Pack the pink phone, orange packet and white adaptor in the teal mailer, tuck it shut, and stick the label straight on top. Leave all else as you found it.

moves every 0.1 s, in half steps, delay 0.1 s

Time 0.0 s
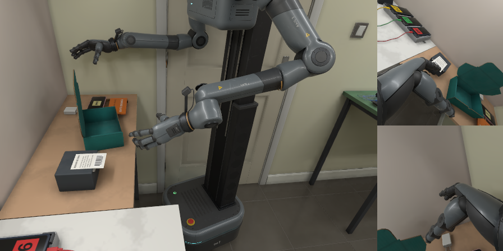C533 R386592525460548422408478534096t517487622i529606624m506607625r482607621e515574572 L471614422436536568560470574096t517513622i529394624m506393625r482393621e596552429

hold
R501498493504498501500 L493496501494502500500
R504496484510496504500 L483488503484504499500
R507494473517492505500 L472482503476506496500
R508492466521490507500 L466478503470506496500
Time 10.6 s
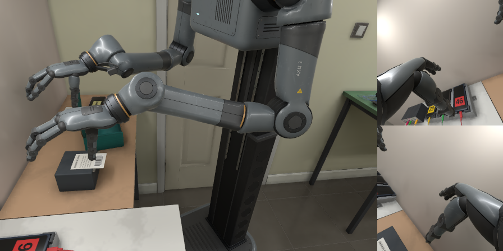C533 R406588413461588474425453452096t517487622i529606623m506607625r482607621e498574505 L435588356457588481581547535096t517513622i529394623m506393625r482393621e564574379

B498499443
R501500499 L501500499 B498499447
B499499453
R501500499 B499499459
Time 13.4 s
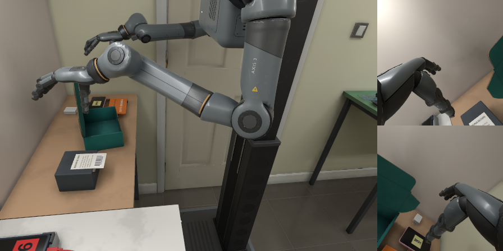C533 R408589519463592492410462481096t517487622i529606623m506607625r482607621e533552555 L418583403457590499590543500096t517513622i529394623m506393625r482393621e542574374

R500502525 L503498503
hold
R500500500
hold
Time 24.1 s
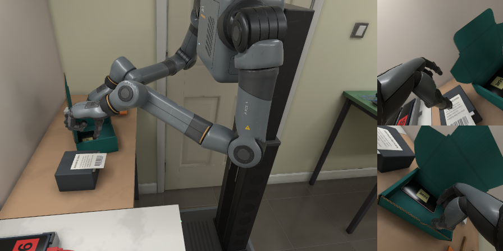C533 R418633466496599514407501463037t517519624i526573625m506573624r485573621e501589537 L423612409464593509593535512047t517498624i527413625m506456575r487460567e545600381

R491502492490500493500t500501499i500498500m500499500 L519530544527480484500t500487500i500504500e497502506
R491500492491500494500t500510498i500495499m500498500 L510530547527482484500t500494500i500501500e484500499
R491502492491498494500t500501500i500499500m500501500 L505530549527482484500t500492499i499510498m500500498r500500499e480502506
R491504492493498493500t500505499i500497499m500498499 L503532548525482483500t500502500i500503500m500501500r500499500e479502507
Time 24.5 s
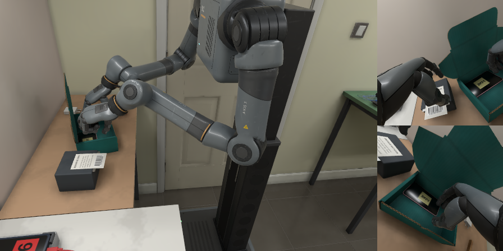C533 R416633464501600508408504462030t517523623i526569625m506571624r485570621e500589536 L428618419473593523593519531030t517486624i526422625m506456575r487460567e545600382

R491504492493500493500t500497500i500502500m500499500 L502532549527482484500t500498500m500501500r500500501e473502499
R491502492491500494500t500498500 L502530549527482484500m500500501r500500501e472500492
R491504492491498494500m500500501 L500530542524484484500e472498492
R491508492493498496500 L500528537522484486500e476498496
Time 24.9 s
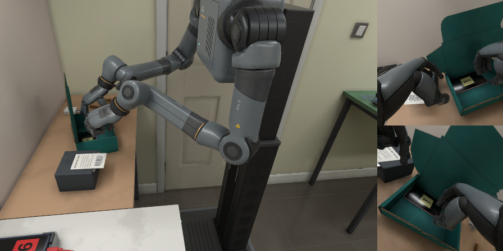C533 R415634462506600502408506461028t517525623i526569624m506569624r485570621e498589535 L429625431480590538589501545026t517484623i526425625m506457575r487460567e540600382

R493516493496500496500 L500524528515488490500e483498495
R493526493 L500518517508494494500e489498492
R491532494499500499500 L500516506e496498490
R491536494 L500512500
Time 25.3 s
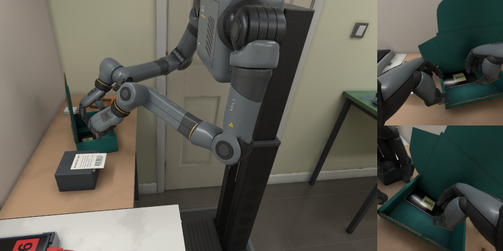C533 R413638461509600499409508460029t517524623i526570624m506570625r485570621e496589534 L429630437483587547585488552026t517483623i526425625m506456575r487460567e535600381

R493536493 L501512499
R493534493 L501512499
R493528496 L500510500
R494522497 L500508500
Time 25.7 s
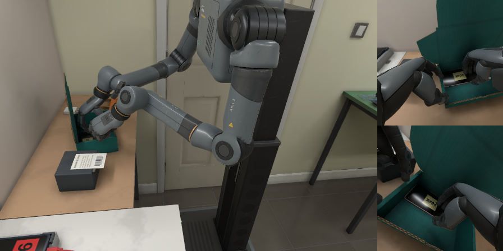C533 R411645459509600498409508460030t517524623i526570624m506570625r485570621e495591531 L429633437484587547585488552026t517483623i526425625m506456575r487460567e536600381

R497514497 L500504500501500501500
L500502500
hold
hold
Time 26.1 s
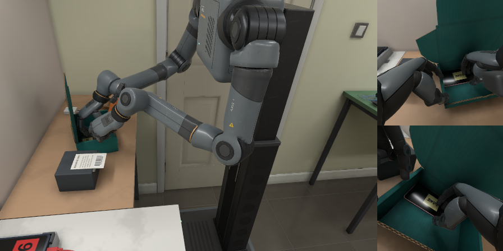C533 R410648459509600498409508460030t517524623i526570624m506570625r485570621e495591529 L429634437483586548585488552026t517483623i526425625m506456575r487460567e536600381

R501506501 L500506500
R501516501 L501514499
R501522501 L501522499
R500520500 L501524499
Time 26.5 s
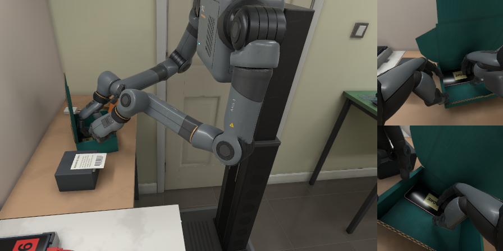C533 R410650459509600498409508460030t517524623i526570624m506570625r485570621e495591529 L429635437483586548585488552026t517483623i526425625m506456575r487460567e536600381

R501514501 L501522499
R504512507m500501500 L503524500
R504512516
R506510523m500502501
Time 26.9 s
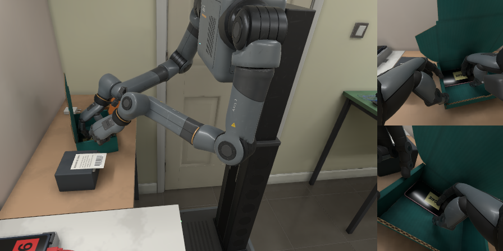C533 R411652459508600498409507460029t517524623i526570624m506569624r485570621e496591529 L429637437481586548585490552025t517483623i526426625m506456575r487460567e537600381

R506510528 Li500498501
R506510528m500503502
R506510525i500501501 Li500497501
R504508521
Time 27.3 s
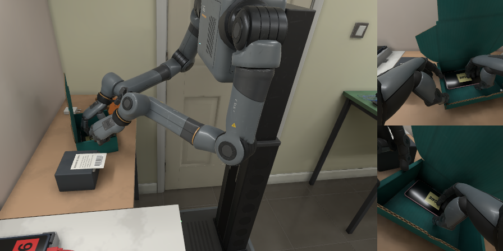C533 R412652464508600498409506460029t517524623i526570624m506569624r485570621e498591532 L429637437480585548585490552025t517483623i526426625m506456575r487460567e537600381

R502502513m500503502 L501522499i500497501
R499494507
R496486501
R494482497i500499500m500501500 Li500496501
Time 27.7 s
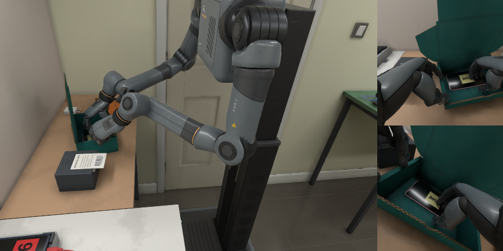C533 R413651466508600498409507460031t517524623i526571625m506571626r485570621e500590534 L429637437480585548585490552025t517483623i526426625m506456575r487460567e537600381

R496488499500500500500m500499499
Rm500498499 Li501495501
hold
Li501494501
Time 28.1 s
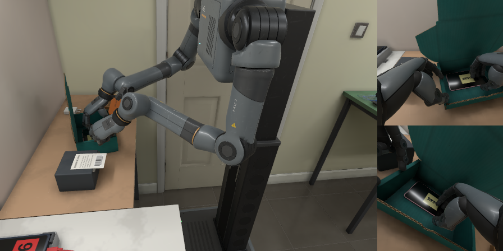C533 R413649466508600498409507460030t517524623i526570625m506571625r485570621e499590535 L429637437480585548585490552025t517483623i526426625m506456575r487460567e537600381

hold
hold
R496502499
R493504499 Li501494501
Li501493501
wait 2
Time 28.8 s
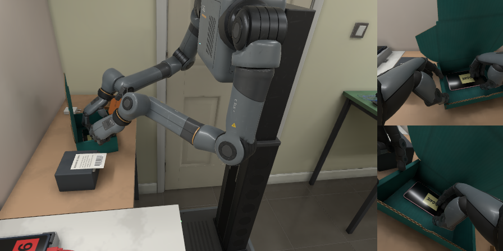C533 R412649466508600498409507460030t517524623i526570625m506570625r485570621e499590535 L429637437480586548585490552025t517483623i526426625m506456575r487460567e537600381

R497482503499502504500t500494501i501506500m500506500r499506500 L501512499
R499462510496504510500t500489501i501511500m500511500r499511500 L501502499
R502448521496504513500t500484500i501516499m500516499r499513500 L501486499i501493501
R503444534496506513500t500483500i502517500m500517500r499515500 L501472499497500497500
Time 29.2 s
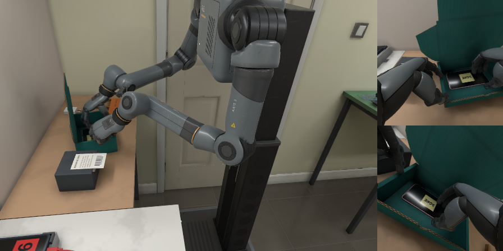C533 R412644468504600496408502461045t517516624i526578625m506578625r485578621e501590536 L429636437482586548585489552028t517483623i526421626m506456575r487460567e537600381

R506450554497508509500t500482500i502517500m500517500r498518500 L503458494494502506500i500502500e497498489
R509460571499508504500t500484499i501514500m500517500r498519500 L507458490492504511500i500505499e504498482
R511474586501508501500t500484497i501511499m500515499r499516500e530466555 L511460486487504516500i500506499e513496479
R511486592504508499500t500490498i501507499 L513460484485506519500
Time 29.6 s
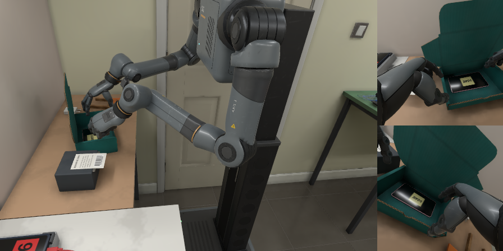C533 R414634480498600495406496466088t517495624i528599625m506600625r483600621e508586545 L430628435478587544586496551027t517483623i526423625m506456575r487460567e537600379

R512498596504508499500i501506499m500505500 L513460481482508521500
R514506597504510499500 L514462480482508521500
R515514596503510497500 L515462481483506523500
R514520595503510497500 L514462480483506523500
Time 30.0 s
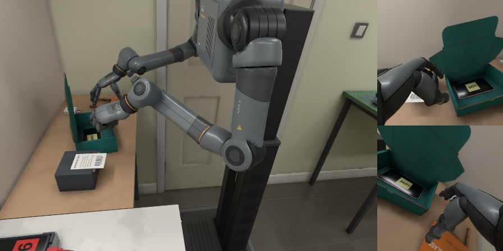C533 R416633501498600498404498473096t517487622i529605624m506607625r482607621e516579555 L433620431467588534588516546026t517483623i526425625m506456575r487460567e542599374

R514526589504508499500 L514464480483506520500
R514530580504506499500 L511468483485506519500
R511526564504506499500 L508474486487506516500
R508518544 L507484490492504511500
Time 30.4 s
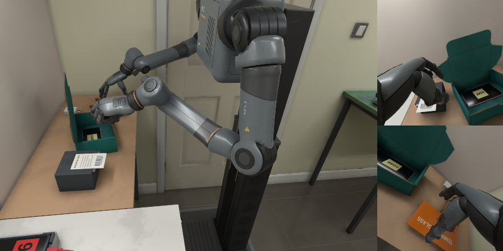C533 R420639519500600500402500478096t517487622i529604624m506607625r482607621e523573560 L435612427455586525586534539026t517483623i526425625m506456575r487460567e546597369

R503508523 L504492496
L501498499
hold
hold
hold
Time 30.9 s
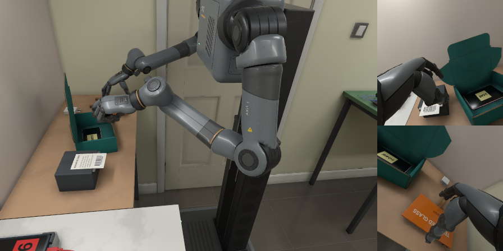C533 R420641524500600501402500479096t517487622i529604624m506607625r482607621e525571561 L436610426452584524585538537026t517483623i526425625m506456575r487460567e548596367

R501500499
R504498499
hold
hold
hold
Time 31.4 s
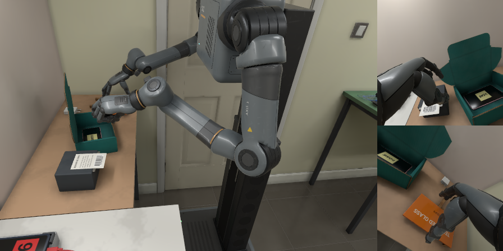C533 R421640523500600501402500479096t517487622i529604624m506607625r482607621e525571561 L436610426452584524585538537026t517483623i526425625m506456575r487460567e548596367

R500512500
R501524499
R501534499
R501536499
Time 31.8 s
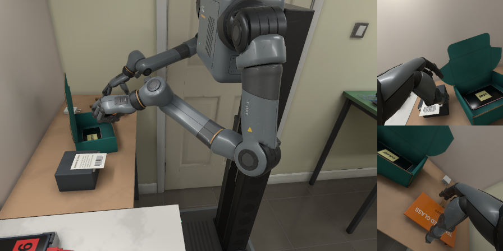C533 R421644523500600501402500479096t517487622i529604624m506607625r482607621e525572561 L436610426452584524585538537026t517483623i526425625m506456575r487460567e548596367

R500536497
R500532500
R500524500
R501518499
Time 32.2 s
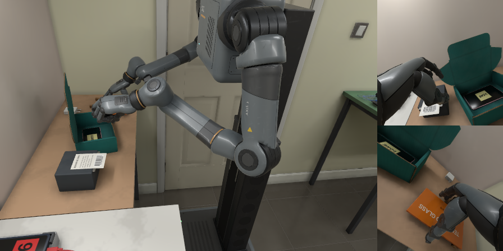C533 R421651523500600501402500479096t517487622i529604624m506607625r482607621e525576558 L436610426452584524585538537026t517483623i526425625m506456575r487460567e548596367

R500510500
hold
hold
Rt500503501i500497501m500497500r500498500
Rt500508502i499492501m500491500r501492500
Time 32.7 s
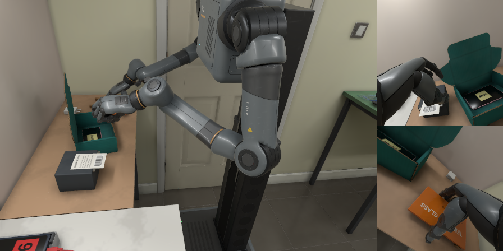C533 R421653523500600501402500479096t517487622i529604624m506607625r482607621e525577557 L436610426452584524585538537026t517483623i526425625m506456575r487460567e548596367

Rt500511502i499489501m500488500r501489500
Rt500508501i499492499m500488500r501489500
Rt500503501i500504499m500502500r500497500
Rt500508502i500503500m500504500
